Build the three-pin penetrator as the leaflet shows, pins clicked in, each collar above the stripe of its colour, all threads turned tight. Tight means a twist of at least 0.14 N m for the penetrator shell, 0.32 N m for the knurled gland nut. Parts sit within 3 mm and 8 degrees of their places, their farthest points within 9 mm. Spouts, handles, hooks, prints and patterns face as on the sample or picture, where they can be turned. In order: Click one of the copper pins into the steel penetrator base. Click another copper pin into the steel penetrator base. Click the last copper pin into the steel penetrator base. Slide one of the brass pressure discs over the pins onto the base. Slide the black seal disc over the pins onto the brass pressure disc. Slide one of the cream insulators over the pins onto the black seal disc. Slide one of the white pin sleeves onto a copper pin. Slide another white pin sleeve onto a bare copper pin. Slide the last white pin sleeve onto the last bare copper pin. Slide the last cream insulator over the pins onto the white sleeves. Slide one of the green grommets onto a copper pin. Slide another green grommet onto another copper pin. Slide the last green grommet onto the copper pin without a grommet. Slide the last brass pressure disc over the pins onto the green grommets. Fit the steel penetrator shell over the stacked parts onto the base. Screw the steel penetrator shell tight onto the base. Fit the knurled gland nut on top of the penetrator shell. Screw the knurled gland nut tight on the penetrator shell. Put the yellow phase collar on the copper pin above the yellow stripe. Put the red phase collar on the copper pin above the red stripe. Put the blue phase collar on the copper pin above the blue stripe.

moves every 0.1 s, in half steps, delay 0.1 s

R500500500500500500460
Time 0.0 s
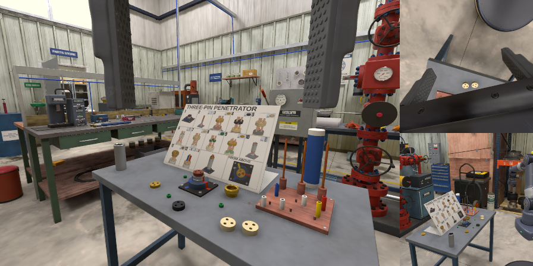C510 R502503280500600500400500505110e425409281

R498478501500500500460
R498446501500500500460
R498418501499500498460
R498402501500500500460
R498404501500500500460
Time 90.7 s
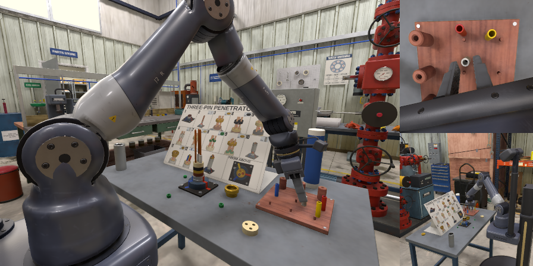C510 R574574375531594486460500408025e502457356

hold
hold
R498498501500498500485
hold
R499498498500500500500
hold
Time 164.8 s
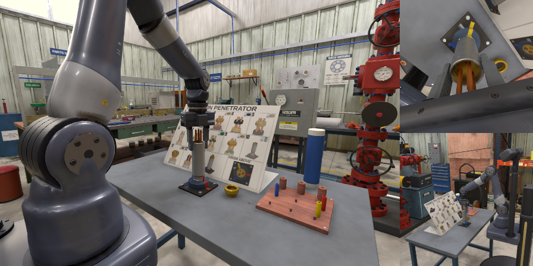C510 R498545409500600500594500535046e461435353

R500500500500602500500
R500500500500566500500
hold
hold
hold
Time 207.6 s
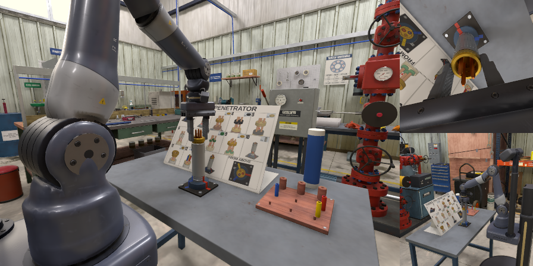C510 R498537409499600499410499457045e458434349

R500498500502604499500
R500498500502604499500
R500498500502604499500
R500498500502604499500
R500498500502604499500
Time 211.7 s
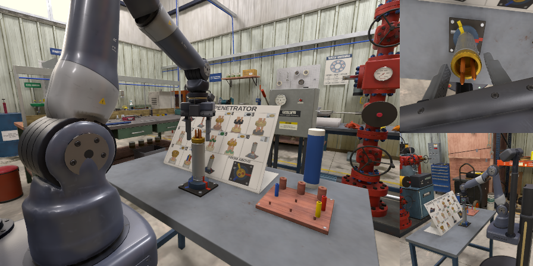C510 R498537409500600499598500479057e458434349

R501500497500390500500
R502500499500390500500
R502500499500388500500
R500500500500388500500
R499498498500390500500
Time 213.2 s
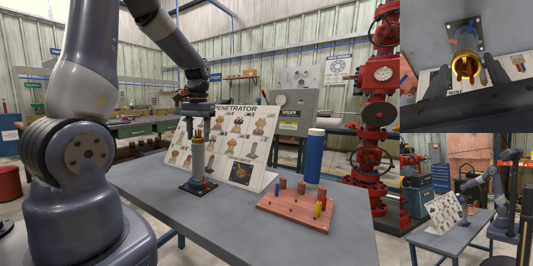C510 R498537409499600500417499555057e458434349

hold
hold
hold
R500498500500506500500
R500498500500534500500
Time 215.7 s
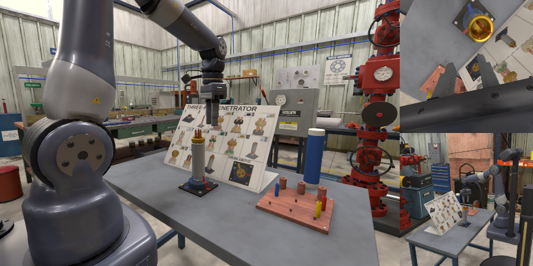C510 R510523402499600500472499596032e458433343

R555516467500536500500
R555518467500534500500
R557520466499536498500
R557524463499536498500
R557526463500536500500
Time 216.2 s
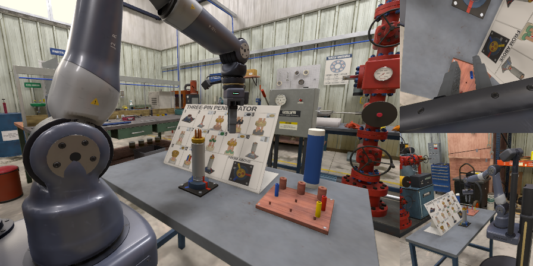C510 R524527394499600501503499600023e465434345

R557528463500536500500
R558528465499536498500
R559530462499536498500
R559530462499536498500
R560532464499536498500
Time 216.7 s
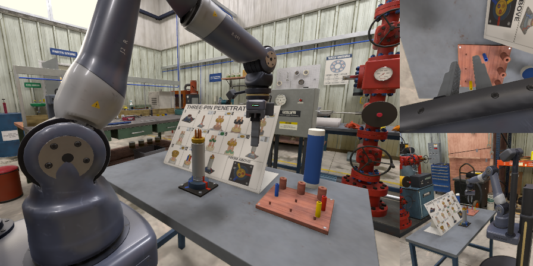C510 R542536383499600501539500592023e476438346

R560534464500536500500
R561536461502536499500
R561538461501536497500
R561540461499536498500
R561542461499536498500
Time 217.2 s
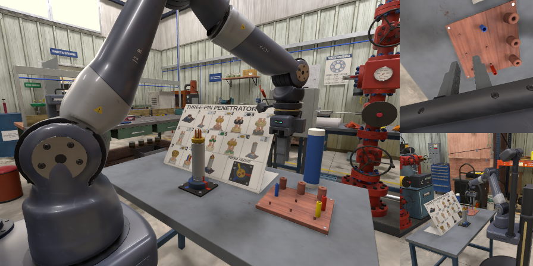C510 R558546373500600501568500573023e489444346

R561544461499536498500
R559548462499534498500
R551548469500530500500
R539544476500522500500
R522528485499514498500
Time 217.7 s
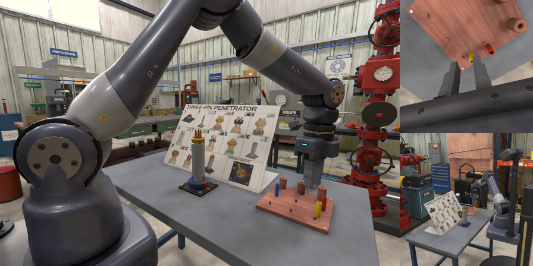C510 R574559364499600500587500549023e504454345

R508512493
hold
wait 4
R497498499
hold
hold
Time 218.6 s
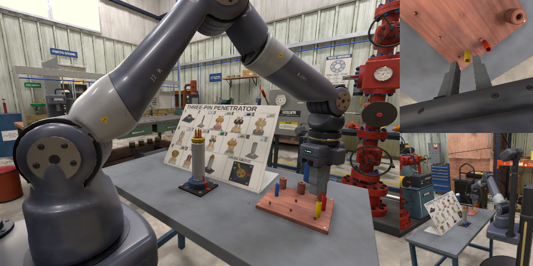C510 R576562363500600500589500545023e507457344

hold
R500522500
R500542500
R500540500
R499524498
R499510498
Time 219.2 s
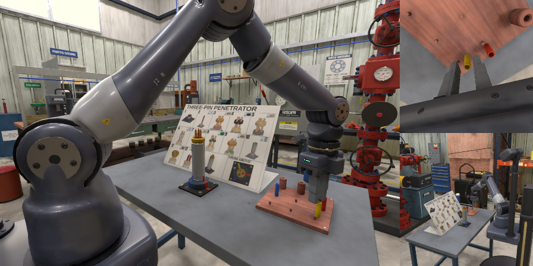C510 R576568363500600500589500545023e509460345

hold
hold
R497500499500500500485
hold
hold
R500498500
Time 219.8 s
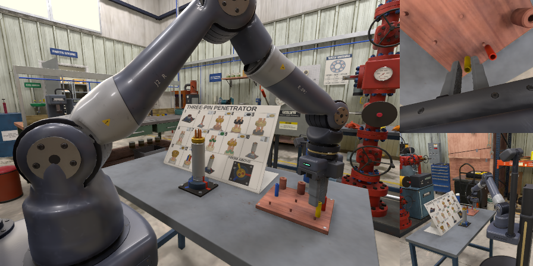C510 R576570363500600500589500545014e510460345

hold
hold
hold
hold
R499484498
R496468500
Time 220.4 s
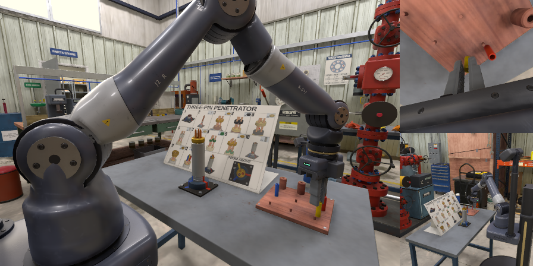C510 R576570363500600500589500545010e510460345

R486444508502502499500
R472426516502504499500
R455418526500506500500
R442420535500510500500
R432426543500512500500
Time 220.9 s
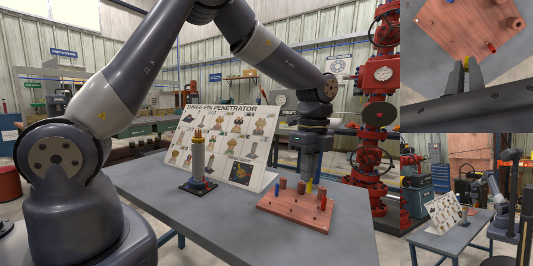C510 R569552367501600500591499542010e501452345

R427434546500512500500
R424440548501512502500
R421444547501512502500
R420448550500512500500
R418450551500514500500
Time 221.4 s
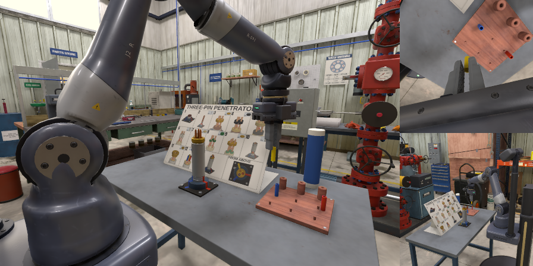C510 R548535380501600500595499531010e482440346

R417454552501514502500
R417458552501512502500
R418460553501512502500
R415460553501514502500
R415462553501514502500
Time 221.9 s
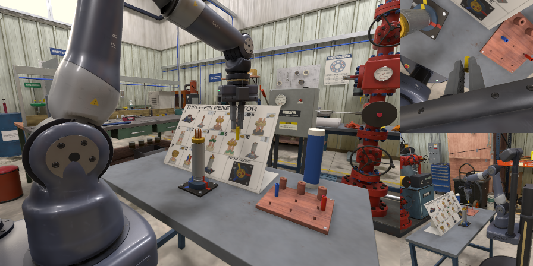C510 R526523395501600500598499519010e466434344

R413466554500514500500
R415472553500514500500
R422478549501514502500
R436488541501510502500
R455498530501506502500
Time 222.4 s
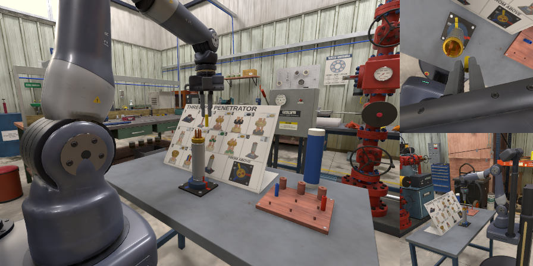C510 R503516409501600500600499506010e456432343

R477500516501504502500
hold
R501500497
hold
hold
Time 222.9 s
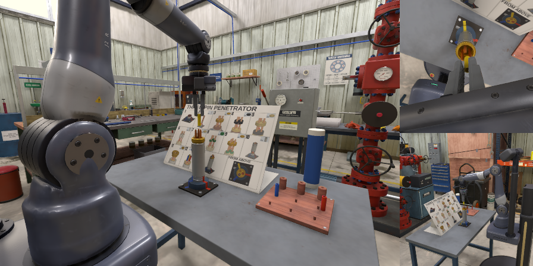C510 R499516412500600500600500504010e455432344

hold
R502500499
hold
R502500499
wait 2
R497506506
R493512513
R496516509
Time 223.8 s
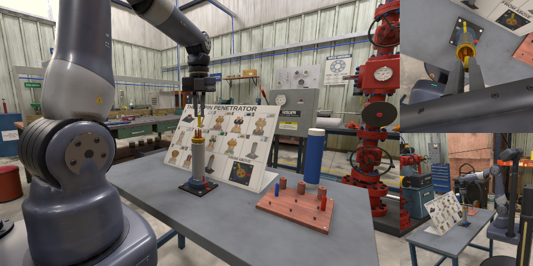C510 R499517413500600500600500503010e455432344

R499520503
R499532498
R500542496
R501554497
R501560497
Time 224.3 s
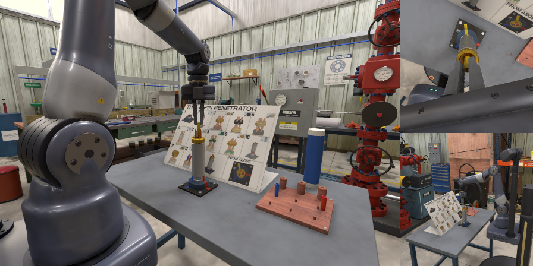C510 R498525413500600500600500503010e456433347

R501546497
R501530497
hold
hold
hold
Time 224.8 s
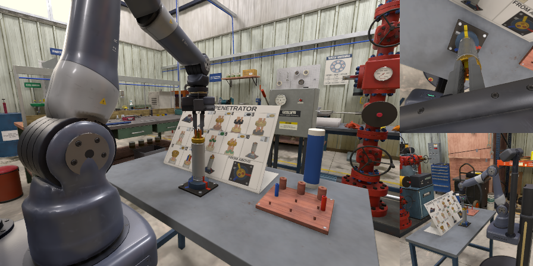C510 R498532413500600500600500503010e458434350

R501504497500500500507
hold
hold
hold
R500496500
R500484500
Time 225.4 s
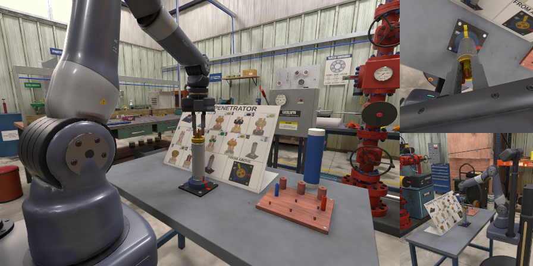C510 R498533413500600500600500503017e458434350

R502468499
R507442496
R517422493500498500506
R536426482500494500500
R558446469498492501500
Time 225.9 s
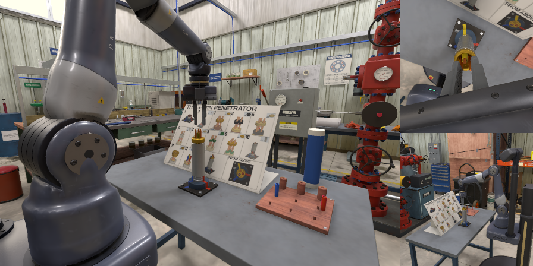C510 R500521413500600500600500504019e457433346

R580472459498488501500
R594498451499486498500
R597518448499486498500
R595530449500486500500
R593540450500486500500
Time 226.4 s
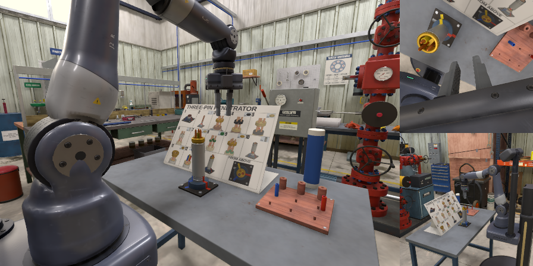C510 R521516402500600500599500515023e463434346

R590542452499488498500
R589548450499488498500
R585550452499488498500
R585554452499488498500
R584554453502488499500
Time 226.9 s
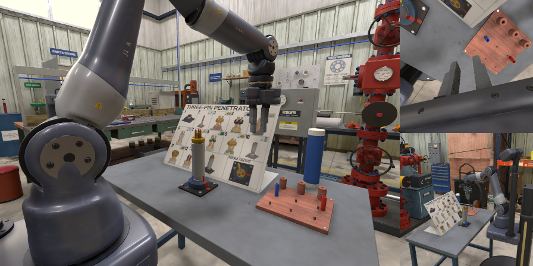C510 R544527390500600500597500526023e478439348

R582558454502488499500
R580560455499488498500
R578562456499488498500
R577564457500488500500
R573566459500490500500
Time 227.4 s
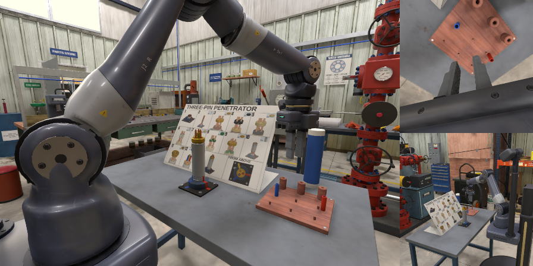C510 R569545377500600500593500538023e497450348

R566566463499492498500
R550558470501492497500
R532546480
R516524491
R503508498
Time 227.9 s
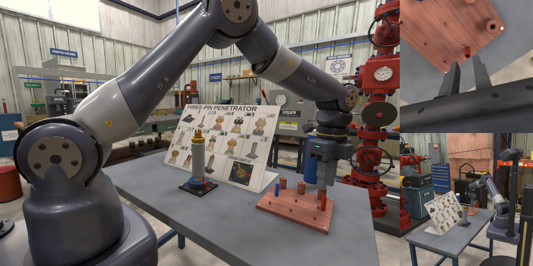C510 R584561368500600500589500545023e512463347

hold
hold
hold
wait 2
R497496499
hold
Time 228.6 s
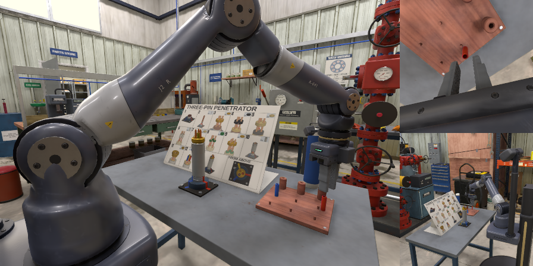C510 R585562367500600500589499545023e513464347

hold
hold
R499522498
R501544497500498500500
R501540497
R499524498500500500500
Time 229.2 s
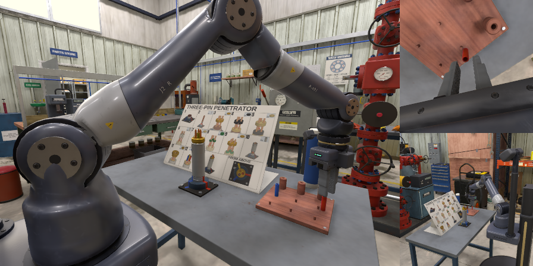C510 R585567367500600500589500545023e514466347

hold
R497502499
R497498499500500500485
hold
hold
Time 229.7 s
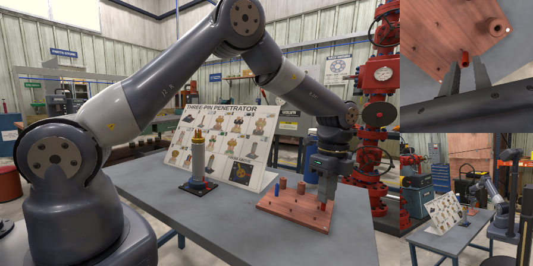C510 R585570367500600500589500545019e515467348

hold
hold
hold
R500486500
R497468499
R485444506
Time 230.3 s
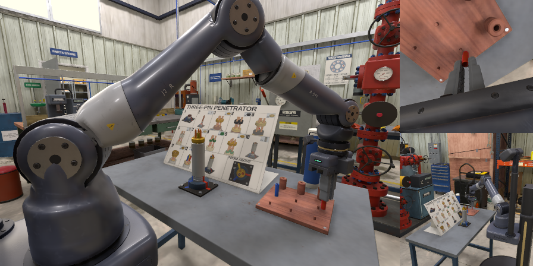C510 R585568367500600500589500545010e515467348

R470424512500496500500
R452418520500494500500
R438422528500492500500
R425426533500492500500
R419432536500490500500
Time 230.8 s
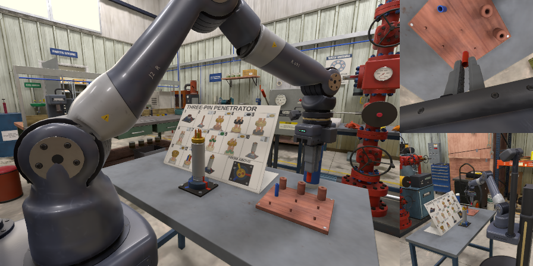C510 R576551372500600500587500549010e503454347

R415440536500490500500
R415446536500490500500
R412448540501490502500
R412450540499490503500
R411452541501490502500
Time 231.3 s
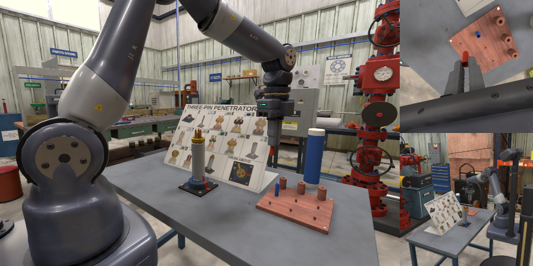C510 R553535382501600500582499557010e483441347

R410458539500488500500
R408460540500488500500
R409460542501490502500
R409464542501490502500
R408466540501488502500
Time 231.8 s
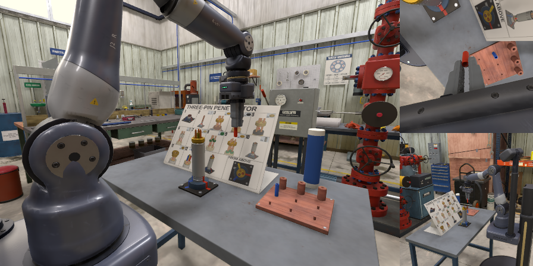C510 R526522395501600500575499566010e465434344

R408470540501488502500
R412476540501490502500
R431488532500492500500
R450498521500494500500
R476502511
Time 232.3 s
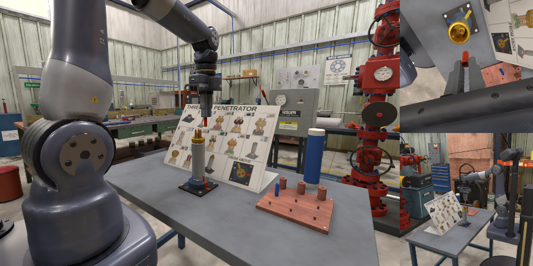C510 R503516405501600500569499573010e454432340

R493500504
hold
hold
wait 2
R503500498
hold
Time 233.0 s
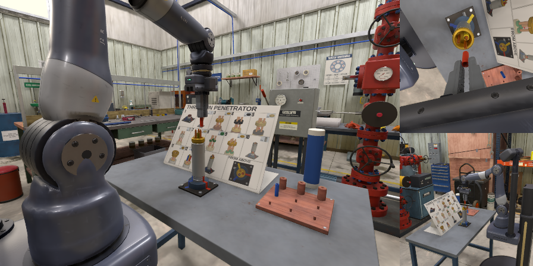C510 R502516406501600500568499573010e454431340

hold
hold
R496506505
R492512509
R492518507
R497522502
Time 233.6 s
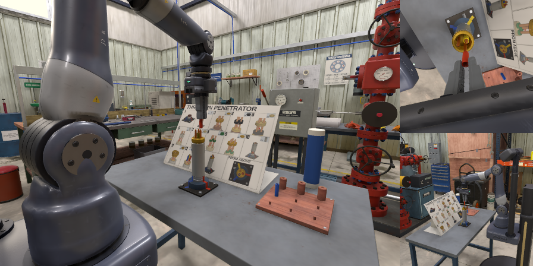C510 R501518407501600500568499573010e454432341

R499532498
R499542498
R499554498
R499558498
R499546498
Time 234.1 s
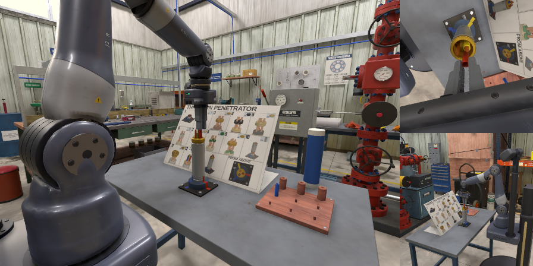C510 R500528407501600500568499573010e456432344

R499528498
R499516498
hold
hold
hold
R500502500498500501507
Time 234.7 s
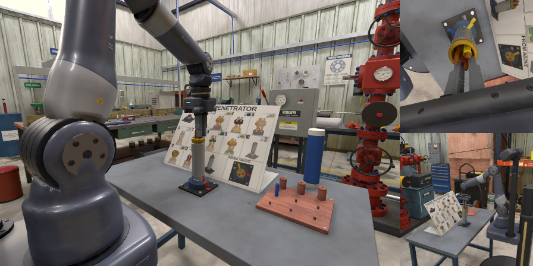C510 R500533407501600500568499573010e457433346

hold
hold
R501500497
R501492497
R501478497
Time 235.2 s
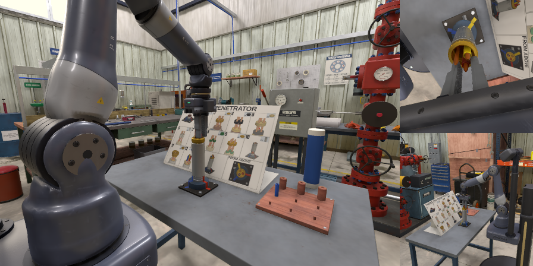C510 R500534407500600499568500573017e458433347

R512464489502498499500
R533458472499496498500
R556466461497492499500
R575486458499488498500
R586508461499484498506
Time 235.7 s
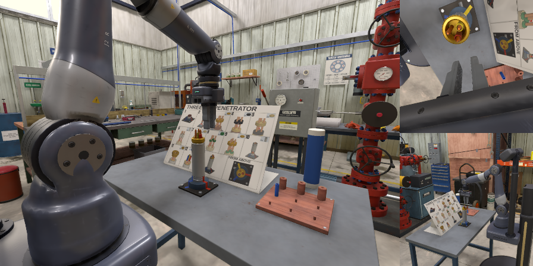C510 R509525401501600499565500576017e457432343

R586526465499482498500
R587540471499480498500
R583548476499480498500
R580554480500482500500
R577558482500482500500
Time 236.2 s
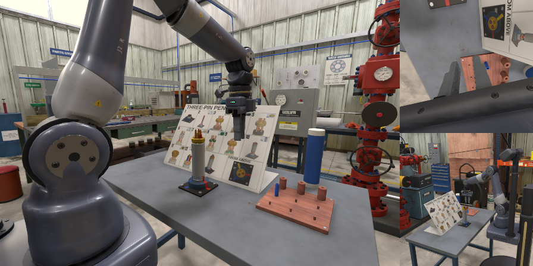C510 R533535393502600499551500586023e470436348

R575562486500482500500
R573566487500484500500
R568568487501484502500
R562568488503484501500
R549562493502488499500
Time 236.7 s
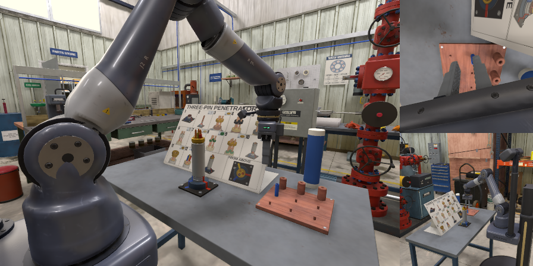C510 R551551390500600500538500593023e489446354

R532550496500492500500
R517534497
R508514498
R501500497501500497500
R497498499
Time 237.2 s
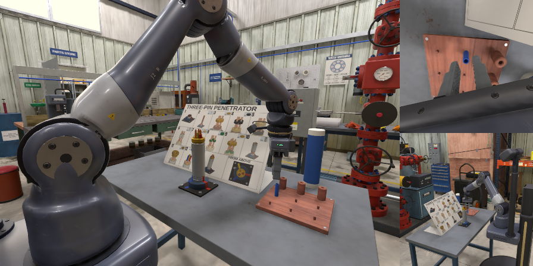C510 R559563389500600500531500595023e499454356

R497498499
R499510498
R498532497
R498542497
R498532497
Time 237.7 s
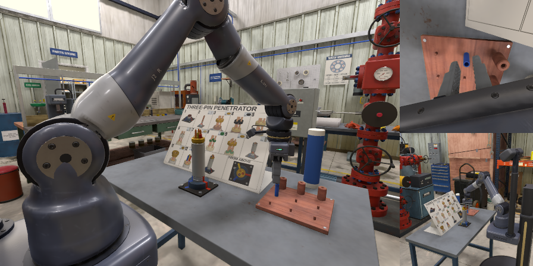C510 R559567388500600500531500595023e499455357

R499516498
hold
hold
R500498500500500500485
hold
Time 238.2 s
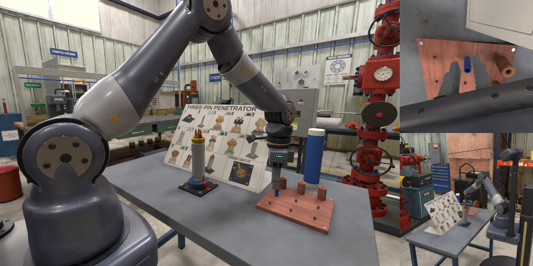C510 R559571388500600500531500595023e501457358

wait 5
R497498499
hold
R497498499
hold
hold
R499484498
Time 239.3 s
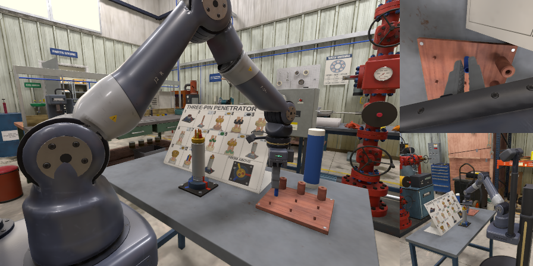C510 R558570388500600500531500595010e501457358

R497468499
R487444501500496500500
R473422506500492500500
R456412511500486500500
R440412516500480500500
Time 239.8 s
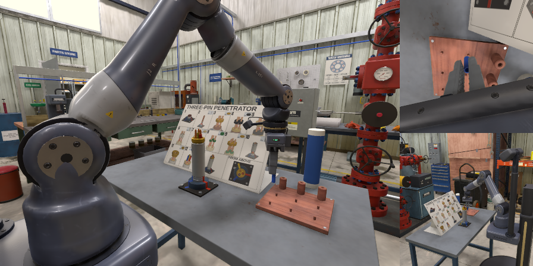C510 R555557389500600500527500596010e495451356

R430418519500478500500
R424424520500476500500
R420428520500474500500
R418432521499474503500
R414436523499472503500
